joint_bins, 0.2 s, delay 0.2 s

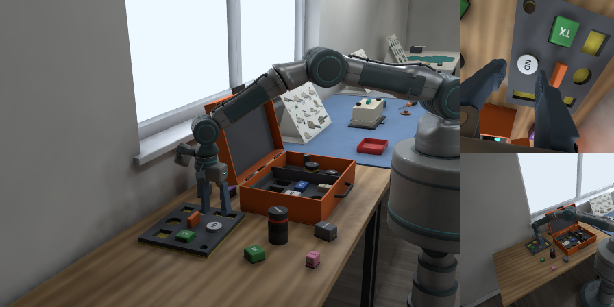R joints -46 69 52 -1 58 127, 550 534 81, 2 1 -100, 99 17 2, 54. Torso joints 251. Base. Camera -278 1491 685, 58 -75 -32, -80 -60 -3

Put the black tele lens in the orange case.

124 105 163 129 117 123 201 128 128 128 128
